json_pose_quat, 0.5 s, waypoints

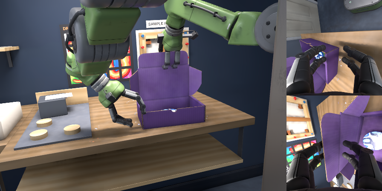R 644 -14 226, 70 -3 -71, -71 1 -70, 45, tips 19 -30 146, 18 30 147, -18 30 146, -18 -31 147. L 515 144 57, -2 -65 -76, 2 76 -65, 45, tips 18 30 146, 18 -30 147, -18 -30 147, -18 30 147. Base. Camera -192 231 320, 95 -16 -26, -18 -98 -6
{"right": {"position": [0.644, -0.014, 0.226], "rotation": [0.260, -0.647, 0.662, -0.275], "gripper": 0.045, "thumb": [0.019, -0.030, 0.146], "index": [0.018, 0.030, 0.147], "middle": [-0.018, 0.030, 0.146], "ring": [-0.018, -0.031, 0.147]}, "left": {"position": [0.515, 0.144, 0.057], "rotation": [0.007, -0.014, -0.938, 0.346], "gripper": 0.045, "thumb": [0.018, 0.030, 0.146], "index": [0.018, -0.030, 0.147], "middle": [-0.018, -0.030, 0.147], "ring": [-0.018, 0.030, 0.147]}, "base": [0.000, 0.000, 0.000]}

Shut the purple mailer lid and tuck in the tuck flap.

{"right": {"position": [0.690, -0.017, 0.204], "rotation": [0.388, -0.577, 0.595, -0.403], "index": [0.018, 0.031, 0.147]}, "left": {"position": [0.513, 0.144, 0.051], "rotation": [0.006, -0.013, -0.939, 0.343]}}
